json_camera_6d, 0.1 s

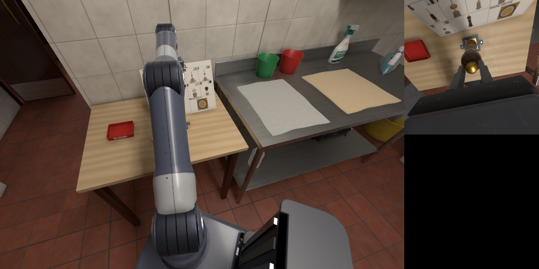R -138 -240 827, 0 66 75, 94 -26 23, 33. Camera 745, 0 -66 -75
{"arm": {"position": [-0.138, -0.240, 0.827], "rotation": [-0.345, -0.708, 0.616, 0.939, -0.260, 0.226], "gripper": 0.033}}

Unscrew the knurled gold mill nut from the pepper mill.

{"arm": {"position": [-0.138, -0.239, 0.827], "rotation": [-0.343, -0.708, 0.617, 0.939, -0.259, 0.225], "gripper": 0.002}}
